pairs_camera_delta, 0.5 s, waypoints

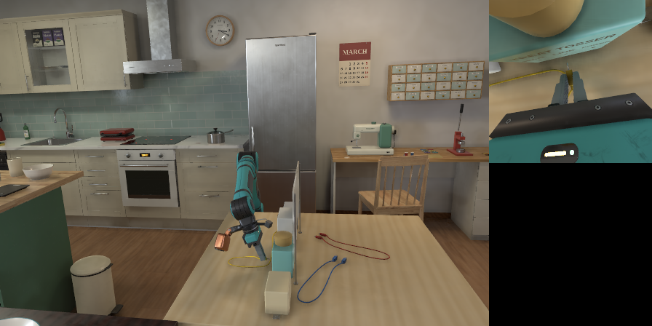R 75 387 1553, 37 92 15, -17 22 -96, 11. Base. Camera 776, -4 -97 -22

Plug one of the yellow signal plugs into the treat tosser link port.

position x=+20 y=+1 z=-3 rotation rx=-0.3 ry=+0.1 rz=-0.2 grip=-11 | base forward=+0 left=+0 turn_left=-0.1
